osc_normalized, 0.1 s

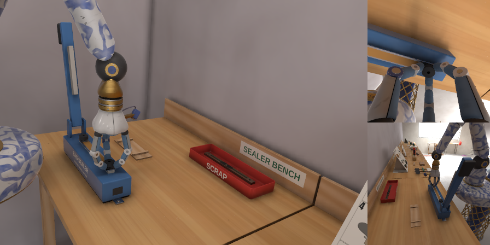R 371 -86 88, -1 0 -100, -20 -98 0, 22, tips 0 -19 146, 16 10 146, -16 10 146. Base. Camera 57 -813 490, 57 75 -33, 81 -57 9

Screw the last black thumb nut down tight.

[0.000, 0.000, 0.000, 0.010, -0.003, -0.325, 0.90, 0.000, 0.000, 0.000, 0.000, 0.000, 0.000, 0.000, 0.000, 0.000, 0.000, 0.000, 0.000]
